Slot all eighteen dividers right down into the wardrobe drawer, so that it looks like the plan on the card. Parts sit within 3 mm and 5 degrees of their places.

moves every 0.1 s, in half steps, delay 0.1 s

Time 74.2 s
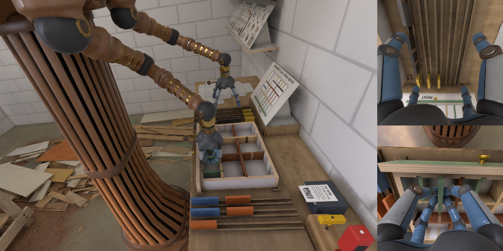C534 R507671423500600500572500569014t500483678i518502677m502517677r483498677e435561487 L547658551500600500432500574195t500610679i610500678m500390679r389500679e465552605

R499508497t502507496 Lt500490500i493500501m500505500r507500500
R499524497t502507496 L498498496t500487500i488500500m500511499r512500500
R497534498t502507496 L497498493i488500500m500511499r511500499
R497538498t502507496e508512491 L498498492t500493499i489500499m500510499r511500499
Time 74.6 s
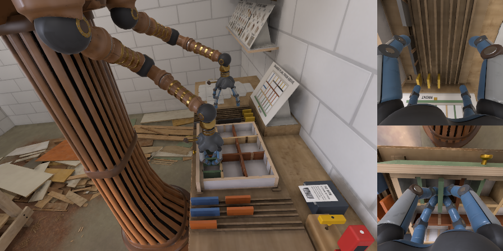C534 R507674423500600500572500570014t500483678i518502677m502517677r483498677e436562486 L547658551500600500432500574180t500599679i601500679m500399679r399500679e465552605

R498534496t502507496 Lt500495500i489500500m500511500r511500500
R497528498t502507496 L499498495t500496500i488500500m500512500r513500500
R497518498t501504498i495496498m496496498r504504498 Lt500495500i488500500m500512500r513500500
R498508499t500500501i499500500m500499500r501500500 L497498493t500493500i488500500m500512500r512500500
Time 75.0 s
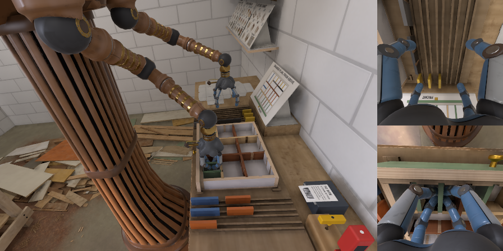C534 R507682423500600500572500569015t500483678i518502677m502517678r483498677e437565484 L547658550500600500432500574160t500592679i587500679m500413679r413500679e465552605

Rt500499500i501500500m500501500r499500500 L497500493t500492500i488500500m500512500r513500500
Rt500498500i502499500m499502500r498501500 L497500493t500491500i488500500m500512500r513500500
R497490498t500500499i500499500m499500500r500501500 L499498495t500491500i488500500m500512500r512500500
R497466498t500500499i501499500m499500500r499501500 L499498495t500491500i488500500m500512500r512500500
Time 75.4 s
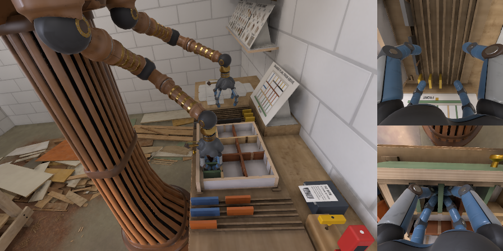C534 R507682423500600500572500569018t500481678i519503678m503519678r482498678e437566484 L547658549500600500432500574135t500582679i572500679m500427679r429500679e466552604

R495444485t500494500i507498500m499506500r493501500 L499498495t500491500i488500500m500512500r512500500
R490432466t500491500i509497500m498508500r491502500 L496498495t500491500i488500500m500512500r512500500
R482442437t500493501i509496500m496508500r492502501e519494500 L497498493t500489500i488500500m500512500r512500500
R476462408500502500500i504494499m495503499r496501501e531514484 Lt500488500i488500500m500512500r512500500
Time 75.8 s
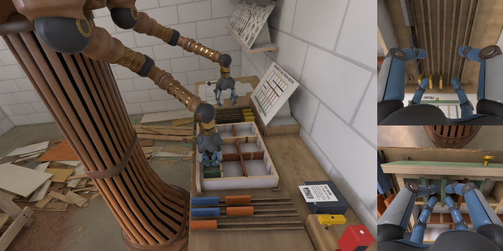C534 R506672421500600500572500570032t500476678i528504679m504527679r477499677e436562486 L547658548500600500432500574113t500572679i560500679m500439679r441500679e466552604

R473482390i498495500m495498499r499500501e538534469 L498498492t500488500i488500500m500512500r512500500
R472494389500502500500i496500500m499498500e537542462 L498498492t500488500i488500500m500512500r512500500
R472500392m501497500 L500500493t500488500i488500500m500512500r512500500
R470500395500502500500i497501500 L498500496t500488500i488500500m500512500r512500500
